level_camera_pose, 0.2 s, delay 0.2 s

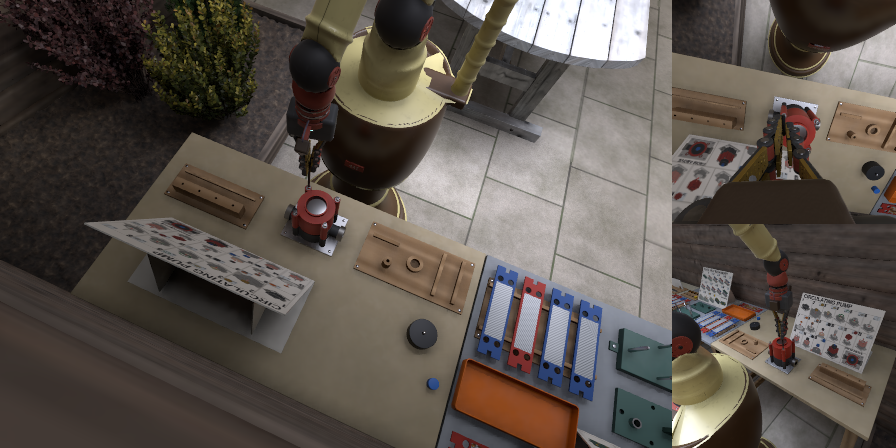R 3 732 485, 0 100 -2, 99 0 -16, 4. Base. Camera 1756, 8 91 42, 100 -8 0
R501683371500600498599500484004 B500500500

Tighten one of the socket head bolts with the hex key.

R501681372500600499600500503000
